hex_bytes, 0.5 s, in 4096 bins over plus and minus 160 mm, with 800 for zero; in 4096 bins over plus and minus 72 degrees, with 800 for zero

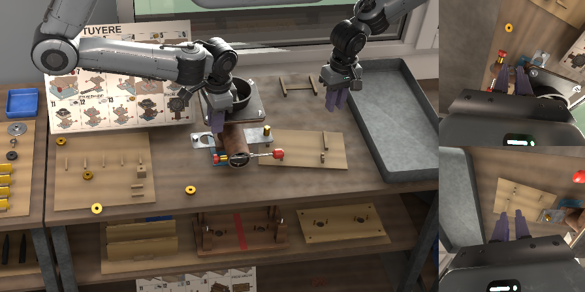R 345 1077 1291, 0 100 0, -91 0 -41, 18. L 31 1068 1188, 0 100 1, -35 -1 94, 18. Base. Camera 2075, 3 69 72, 100 -4 0

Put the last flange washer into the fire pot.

800800800800800800CFC3FE8BA67B804804A55DF3800800800
